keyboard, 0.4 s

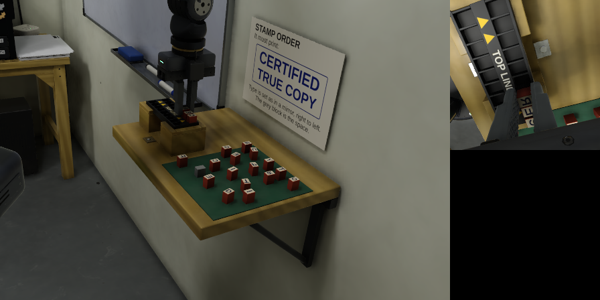R -51 395 926, 0 100 0, 85 0 53, 16. Base. Camera 1304, 4 47 88, 100 -9 0

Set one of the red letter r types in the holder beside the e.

> f3 x16
